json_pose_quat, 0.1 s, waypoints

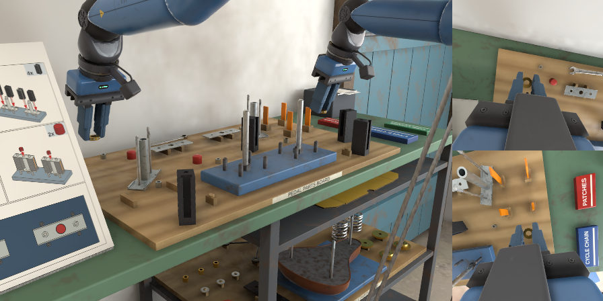R 506 -265 89, 35 0 -94, 0 -100 0, 21. L 665 246 85, 34 0 -94, 0 -100 0, 21. Base. Camera -137 627 311, 70 -64 -30, -67 -74 1
{"right": {"position": [0.506, -0.265, 0.089], "rotation": [0.000, -0.984, -0.001, -0.177], "gripper": 0.021}, "left": {"position": [0.665, 0.246, 0.085], "rotation": [0.000, -0.985, 0.000, -0.175], "gripper": 0.021}, "base": [0.000, 0.000, 0.000]}

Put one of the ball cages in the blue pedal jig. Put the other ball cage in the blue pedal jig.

{"right": {"position": [0.496, -0.239, 0.160], "rotation": [-0.001, -0.985, -0.001, -0.172], "gripper": 0.019}, "left": {"position": [0.646, 0.233, 0.156], "rotation": [0.000, -0.985, 0.000, -0.172], "gripper": 0.019}, "base": [0.000, 0.001, 0.000]}
